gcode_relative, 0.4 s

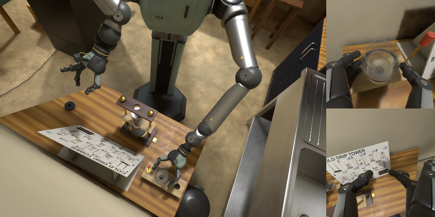R 526 -297 401, 60 -41 -69, -54 -84 3, 36, tips 0 -27 145, 23 99 132, 0 26 146, -23 103 129. L 764 80 85, 69 -48 -55, -58 -82 -1, 91, tips 0 55 145, 23 -54 147, 0 -53 147, -23 -54 147. Base. Camera 900 13 1039, -46 2 -89, -13 99 9

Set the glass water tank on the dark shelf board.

T1 G91 G1 X0.0 Y0.0 Z0.0 A0.0 B0.0 C0.0 S36.3
T2 G91 G1 X-0.3 Y0.1 Z-0.4 A0.2 B-0.4 C0.0 S69.7
T2 M100 (thumb) 0.0 -12.2 0.1
T2 M100 (index) 0.0 12.7 0.4
T2 M100 (middle) 0.0 11.6 0.0
T2 M100 (ring) 0.0 12.2 0.0
